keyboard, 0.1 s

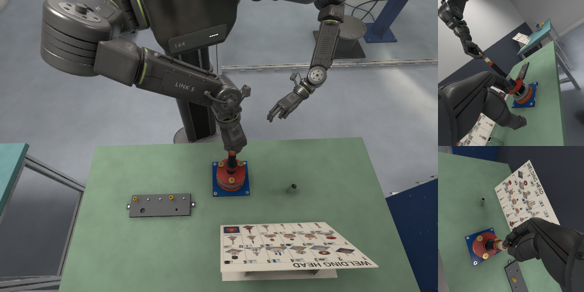R 28 595 323, -19 94 29, 50 35 -79, 0, tips 6 39 102, 21 45 105, 5 47 105, -9 36 47, -18 35 43. L 213 735 514, -30 93 -23, 74 38 55, 59, tips 13 -4 104, 20 -75 105, 5 -75 105, -8 -34 56, -18 -33 50. Base. Camera 936, -2 89 46, 100 2 0

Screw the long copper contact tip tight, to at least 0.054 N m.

R> z7 thumb -1 -9 2 index 1 5 1 middle 0 5 2 little -1 0 -1 L> x1
